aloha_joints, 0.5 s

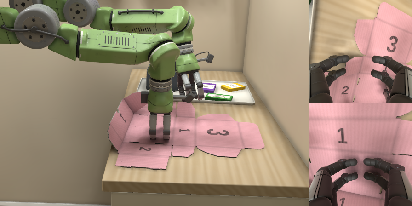R joints -11 17 59 9 40 -100 128, 592 -56 3, 0 16 -99, 5 -99 -16, 12, tips 18 -14 130, 18 14 131, -18 14 131, -18 -14 131. L joints -4 26 46 21 40 -95 134, 684 110 51, 22 -21 -95, 18 -95 25, 48, tips 18 32 131, 18 -32 131, -18 -43 135, -18 32 130. Torso joints 713. Base. Camera 643 -1129 481, -6 94 -34, 100 7 3
[-0.070, 0.453, 0.810, 0.358, 0.691, -1.658, 2.336, 0.38, 0.018, 0.032, 0.131, 0.018, -0.032, 0.131, -0.018, -0.043, 0.135, -0.018, 0.032, 0.130, -0.191, 0.295, 1.037, 0.150, 0.697, -1.745, 2.235, 0.10, 0.018, -0.014, 0.130, 0.018, 0.014, 0.131, -0.018, 0.014, 0.131, -0.018, -0.014, 0.131, 0.713, 0.000, 0.000, 0.000]

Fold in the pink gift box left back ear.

[-0.017, 0.451, 0.751, 0.374, 0.722, -1.622, 2.145, 0.38, 0.018, 0.031, 0.130, 0.018, -0.032, 0.130, -0.018, -0.032, 0.132, -0.018, 0.032, 0.130, -0.187, 0.290, 1.008, 0.155, 0.698, -1.718, 2.210, 0.10, 0.018, -0.014, 0.130, 0.018, 0.014, 0.132, -0.018, 0.033, 0.140, -0.018, -0.014, 0.131, 0.712, 0.000, 0.000, 0.000]
